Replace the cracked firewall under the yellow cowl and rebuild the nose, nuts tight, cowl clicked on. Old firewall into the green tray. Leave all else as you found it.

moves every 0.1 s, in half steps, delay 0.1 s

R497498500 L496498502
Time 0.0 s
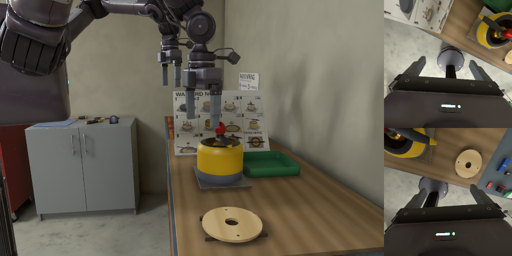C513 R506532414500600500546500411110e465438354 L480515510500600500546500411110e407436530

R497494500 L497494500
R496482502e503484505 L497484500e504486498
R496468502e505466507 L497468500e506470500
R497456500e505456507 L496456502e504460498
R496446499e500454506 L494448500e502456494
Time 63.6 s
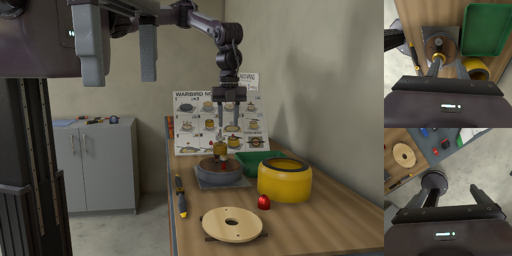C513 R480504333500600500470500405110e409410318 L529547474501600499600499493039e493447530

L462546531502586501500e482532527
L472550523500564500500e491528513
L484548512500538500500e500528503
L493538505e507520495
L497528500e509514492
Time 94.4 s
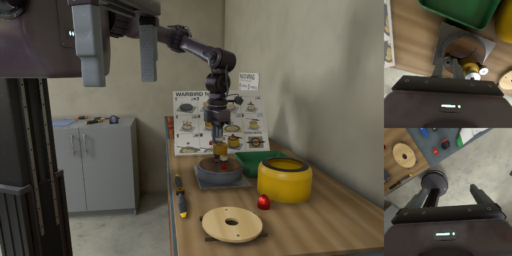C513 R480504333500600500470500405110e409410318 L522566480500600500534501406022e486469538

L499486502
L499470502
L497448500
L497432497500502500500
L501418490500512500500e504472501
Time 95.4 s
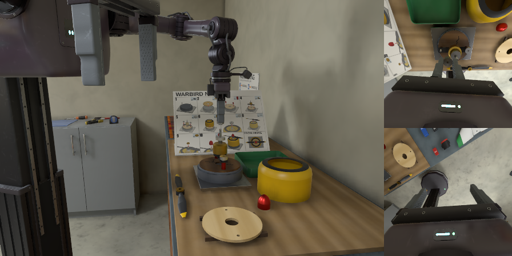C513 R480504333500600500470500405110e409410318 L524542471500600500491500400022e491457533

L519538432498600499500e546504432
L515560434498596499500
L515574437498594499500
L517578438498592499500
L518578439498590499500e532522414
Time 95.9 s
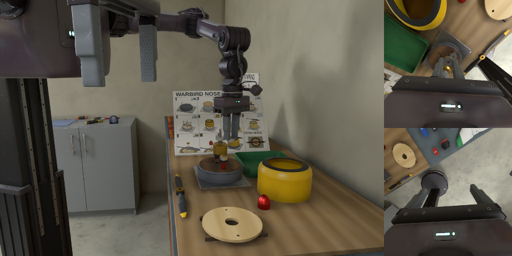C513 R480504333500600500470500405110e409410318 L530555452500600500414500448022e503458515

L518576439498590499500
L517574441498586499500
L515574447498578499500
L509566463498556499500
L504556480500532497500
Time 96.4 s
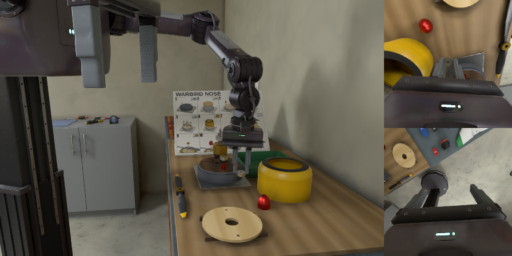C513 R480504333500600500470500405110e409409318 L536576435499600500404499528022e510466492

L500544494500514497500
L499532502
L499520504
L499514504
hold
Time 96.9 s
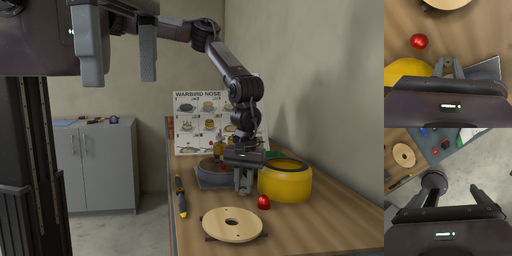C513 R480504333500600500470500405110e409409318 L537587432501600500409500542022e509472485

L499506502
hold
hold
L499506502499500502515
hold
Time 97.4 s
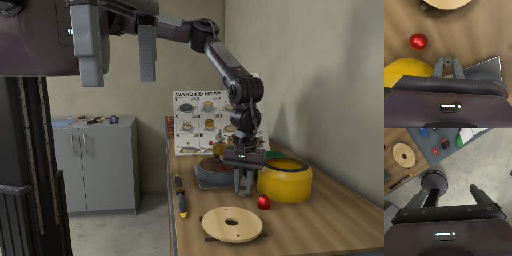C513 R480504333500600500470500405110e410409318 L537587432501600500409500542022e509472485

hold
hold
L497502503
hold
L496490505500502500500
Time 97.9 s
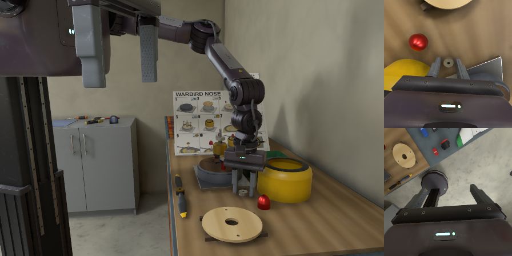C513 R481504333500600500470500405110e409409318 L537589432500600500409500542037e509473485

L496478505500506500500
L495462506500524500500
L494450510500550500500
L491448516500576500500
L487454521500594500500e504446511
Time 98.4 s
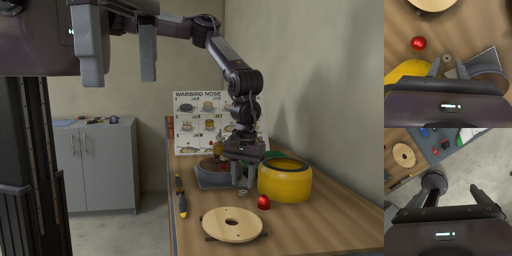C513 R480504333500600500470500405110e409409318 L536581433500600500420500559037e510467488

L486460522500602500500e502454513
L486464522500604500500e500468521
L486466522500604500500e496482526
L486466522500604500500e496478523
L485468524502606501500e496480520
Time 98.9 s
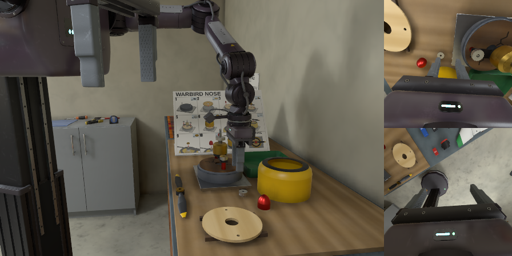C513 R480504333500600500470500405110e409410318 L533570439501600500501500600037e510456494

L487466521500606500500e494484522
L486468522499606502500e493484523
L486466522499606502500e492488527
L486468522500604500500e492480522
L486468522500604500500e491484519
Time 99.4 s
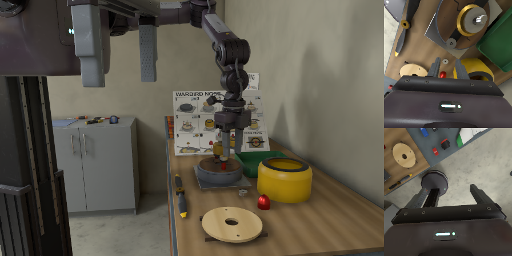C513 R480504333500600500470500405110e409409318 L529561444500600500585500552037e508450503

L486466522502606501500e491484519
L486468522502606501500e490490526
L486474522500604500500e490492523
L486480519500604500500
L487502518500586500500
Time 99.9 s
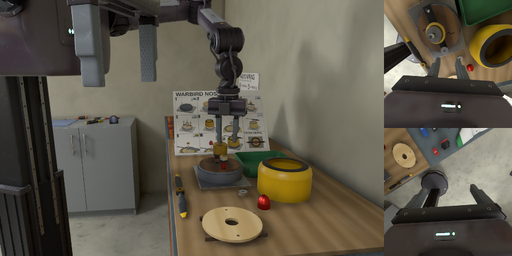C513 R480504333500600500470500405110e409409318 L526553450500600500590500457037e504446510

L492532512500556500500
L496548507502530501500
L497542503500512500500
L497530500
L499520502
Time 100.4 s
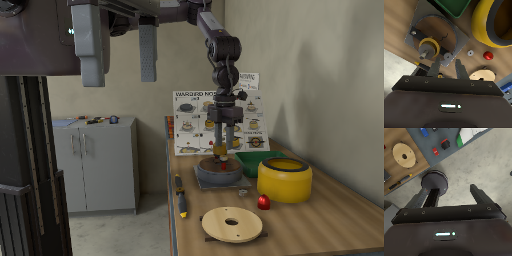C513 R480504333500600500470500405110e409409318 L525560453500600500560500420037e505447510

L497512503500500500500
hold
L497500500
hold
hold
hold
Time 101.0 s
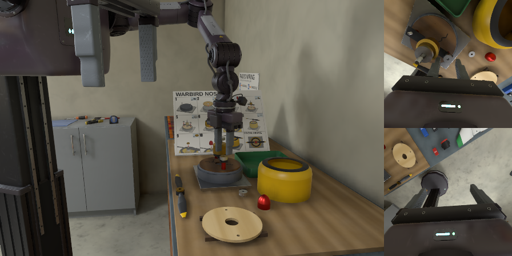C513 R480504333500600500470500405110e409409318 L524564453500600500560500420037e505449509

hold
L497498503
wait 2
L499500502
hold
L499500502500502500500
L499500502500510500500
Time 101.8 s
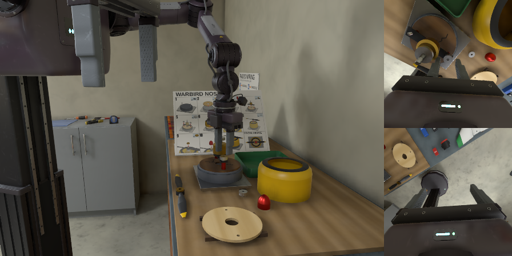C513 R480504333500600500470500405110e409409318 L525564453500600500560500420037e505449509

L499504502500520500500
L499510502500522500500
L499514502500518500500
L499514502
L499512502
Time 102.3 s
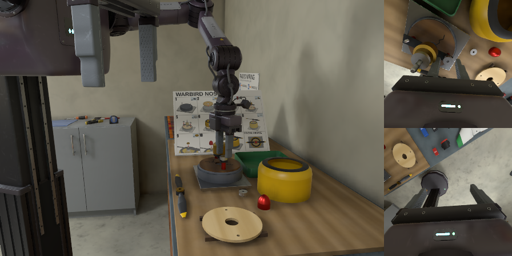C513 R480504333500600500470500405110e409409318 L525566453500600500547500412037e506449508

L499508502
L497506503500502500473
hold
hold
hold
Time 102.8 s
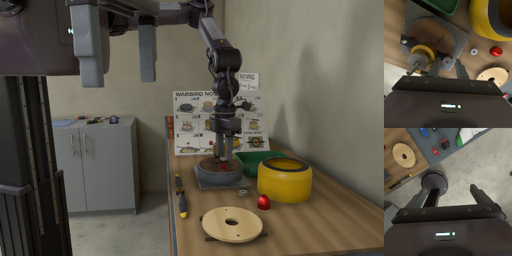C513 R480504333500600500470500405110e409409318 L525567452500600501546501411037e506450507

hold
hold
hold
hold
L499500502498490499500
L499500502498450499500
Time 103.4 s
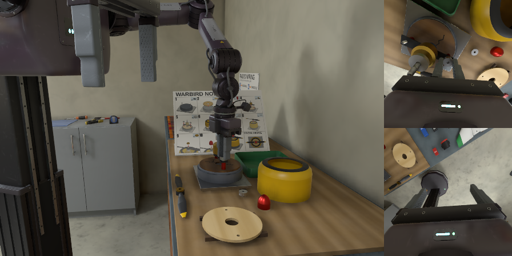C513 R480504333500600500470500405110e410409318 L525568453500600501546501411022e506450507

L499500502498406499500e494538522
L499500502498386499500
L499500502498384499500
L499500502500384500500
L499500502500384500500
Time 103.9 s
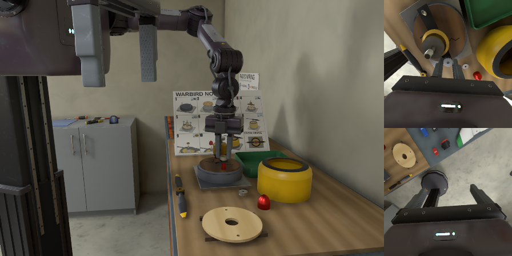C513 R480504333500600500470500405110e409409318 L525568453500600500596500472022e505457512

L499500502498382499500
L499500502500382500500e496516507
L499500502500384500500
L499500502500384500500
L499500502500382500500
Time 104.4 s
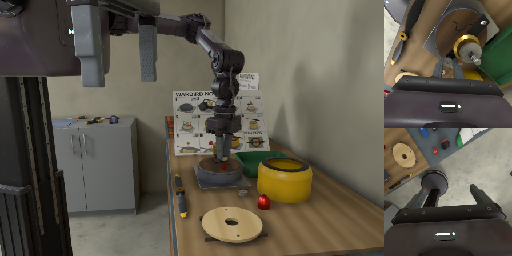C513 R480504333500600500470500405110e409409318 L525568453500600500568500573022e503463515

L499500502500382500500e500512497
L499500502500384500500
L499500502500384500500e500510497
L499500502500382500500
L499500502500384500500
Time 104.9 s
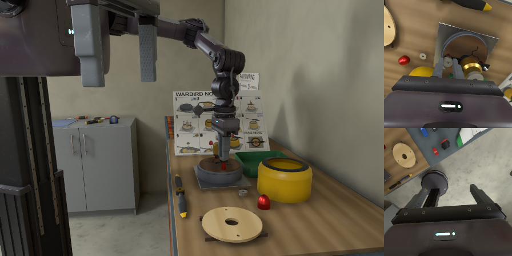C513 R480504333500600500470500405110e409409318 L525568453500600500464500593022e502467516

L499500502500384500500
L499500502500382500500
L499500502500384500500e500514494
L499500502500384500500
L499500502500382500500
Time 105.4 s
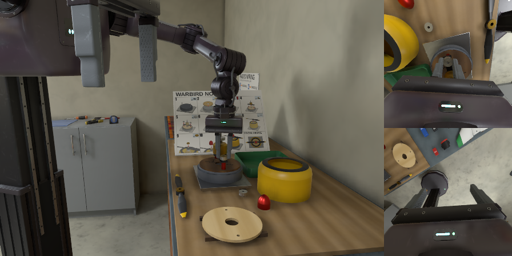C513 R480504333500600500470500405110e409409318 L525568453500600500400500510022e501472518

L499500502500382500500
L499500502500384500500e498510499
L499500502500384500500e502502494
L499500502500384500500
L499500502500390500510
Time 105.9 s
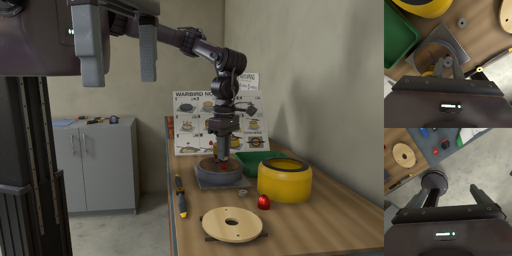C513 R480504333500600500470500405110e409409318 L525568453500600500447500415022e500475518

L499500502500426500508
L499500502500464500500
hold
L497500500500498500500
hold
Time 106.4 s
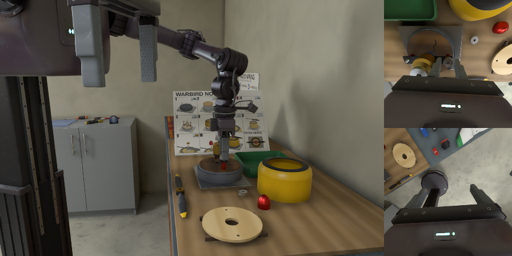C513 R480504333500600500470500405110e409409318 L525568453500600500502500400032e499477518

hold
hold
hold
L499496502500548500500
L499494502500596500500e507482498
L499496502499612502500
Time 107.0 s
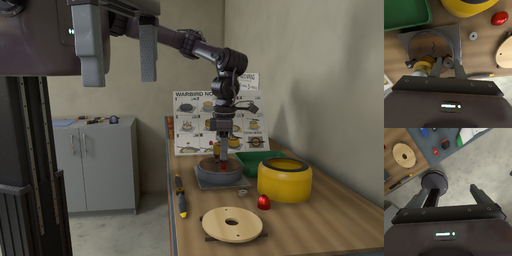C513 R480504333500600500470500405110e409409318 L525567453500600500478500402030e499477518

L499498502500614500500
L497498500500616500500
L497500500500616500500e508480494
L499498502500614500500
L497498500500614500500
